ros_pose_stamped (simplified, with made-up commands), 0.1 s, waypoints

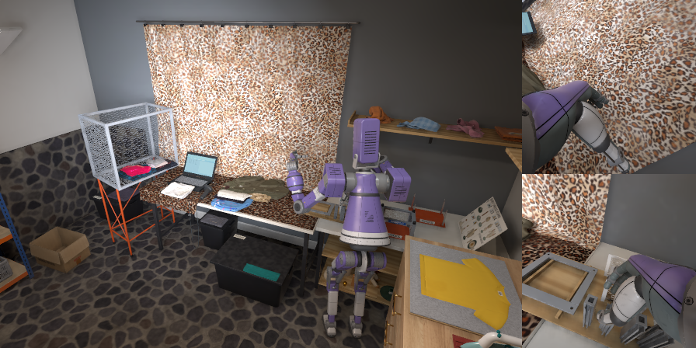R 363 39 160, 13 33 -93, 93 -37 0, 40, tips 15 19 124, 24 74 125, 6 74 125, -10 40 66. L 559 341 457, 67 -74 -2, -74 -67 0, 96, tips 15 12 123, 21 -106 124, 4 -106 125, -13 -107 122. Base. Camera -1641 557 1340, 90 4 -43, 4 -100 1
right_pose: {position: {x: 0.3628, y: 0.0385, z: 0.1601}, orientation: {x: -0.815, y: -0.550, z: -0.152, w: 0.102}}
right_gripper: {position: 0.0396}
right_thumb: {thumb_x: 0.0151, thumb_y: 0.0194, thumb_z: 0.1243}
right_index: {index_x: 0.0237, index_y: 0.0742, index_z: 0.1252}
right_middle: {middle_x: 0.0060, middle_y: 0.0738, middle_z: 0.1253}
right_ring: {ring_x: -0.0101, ring_y: 0.0402, ring_z: 0.0664}
left_pose: {position: {x: 0.5592, y: 0.3412, z: 0.4574}, orientation: {x: 0.651, y: -0.290, z: 0.640, w: 0.286}}
left_gripper: {position: 0.0960}
left_thumb: {thumb_x: 0.0150, thumb_y: 0.0120, thumb_z: 0.1231}
left_index: {index_x: 0.0211, index_y: -0.1057, index_z: 0.1242}
left_middle: {middle_x: 0.0040, middle_y: -0.1062, middle_z: 0.1253}
left_ring: {ring_x: -0.0126, ring_y: -0.1069, ring_z: 0.1215}
base: {forward: 0.0000, left: 0.0000, turn_left: 0.000}

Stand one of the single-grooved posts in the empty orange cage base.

right_pose: {position: {x: 0.3698, y: 0.0560, z: 0.1519}, orientation: {x: -0.816, y: -0.549, z: -0.152, w: 0.101}}
right_gripper: {position: 0.0402}
right_thumb: {thumb_x: 0.0152, thumb_y: 0.0188, thumb_z: 0.1244}
right_index: {index_x: 0.0236, index_y: 0.0737, index_z: 0.1252}
right_middle: {middle_x: 0.0060, middle_y: 0.0740, middle_z: 0.1254}
right_ring: {ring_x: -0.0101, ring_y: 0.0405, ring_z: 0.0664}
left_pose: {position: {x: 0.5594, y: 0.3409, z: 0.4581}, orientation: {x: 0.652, y: -0.289, z: 0.640, w: 0.287}}
base: {forward: -0.0003, left: 0.0004, turn_left: 0.000}
